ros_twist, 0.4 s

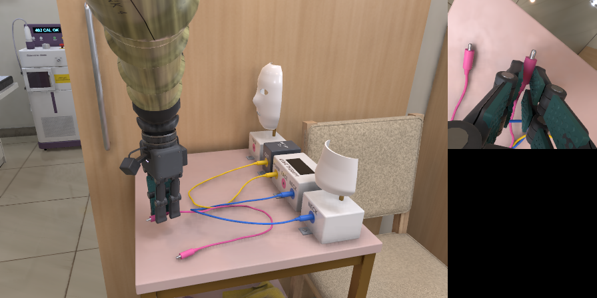R 609 -30 866, 1 0 -100, -25 97 0, 11. Base. Camera 526 -626 1253, 30 87 -39, 94 -33 1

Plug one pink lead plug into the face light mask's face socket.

twist: {linear: {x: 0.014, y: 0.051, z: 0.095}, angular: {x: -0.13, y: -0.01, z: -0.76}}
gripper: {position: 0.000}
cmd_vel: {linear: {x: 0.000, y: 0.000}, angular: {z: 0.000}}
